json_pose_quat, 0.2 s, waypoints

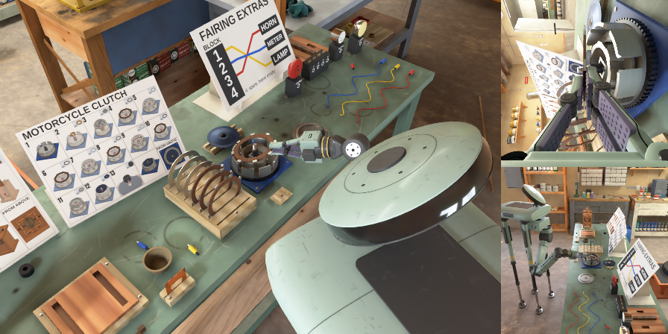R 695 -139 924, 71 65 -29, -21 -20 -96, 3. Base. Camera -126 378 1837, 62 -32 -72, -47 -88 -1
{"arm": {"position": [0.695, -0.139, 0.924], "rotation": [0.545, -0.735, 0.323, -0.241], "gripper": 0.003}, "base": [0.000, 0.000, 0.000]}

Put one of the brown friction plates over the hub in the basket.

{"arm": {"position": [0.694, -0.138, 0.913], "gripper": 0.000}}
